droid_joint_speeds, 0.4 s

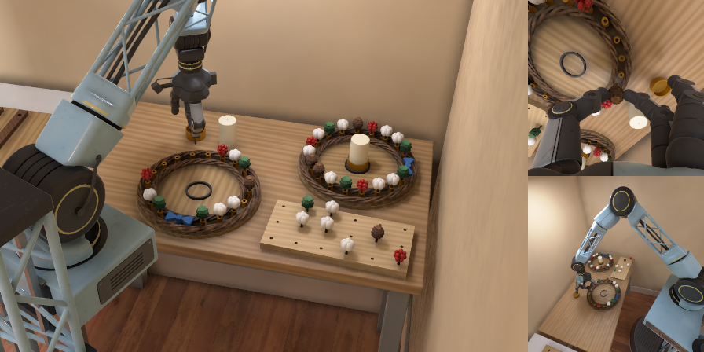R joints 4 51 33 102 -40 40 -2, 690 228 140, -1 0 -100, 61 80 -1, 23, tips 0 -24 175, 30 94 176, 0 22 177, -30 95 177. Torso joints 623. Base. Camera -499 -821 1271, 63 44 -64, 57 -82 1

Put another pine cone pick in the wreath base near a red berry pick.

[-0.09, 0.10, -0.06, -0.05, -0.05, -0.06, 0.06, 0.95, 0.000, 0.000, 0.000, 0.000, 0.000, 0.000, 0.000, 0.000, 0.000, 0.000, 0.000, 0.000, -0.003, 0.000, 0.000, 0.000]
